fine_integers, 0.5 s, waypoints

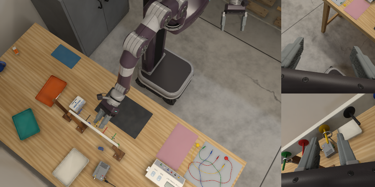R 38 -817 278, -3 -92 -38, -91 18 -37, 36. L 335 -19 390, 41 -62 -67, -83 -55 0, 94. Base. Camera 394 -935 1554, -20 27 -94, 82 57 -1
3807,-81739,27819,11734,-18572,12160,3605,33476,-1874,38966,22590,-12152,10046,9400,0,0,0

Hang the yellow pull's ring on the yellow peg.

3793,-78574,28078,11735,-18565,12166,3605,33461,-1881,38973,22586,-12146,10044,9400,26,9,0
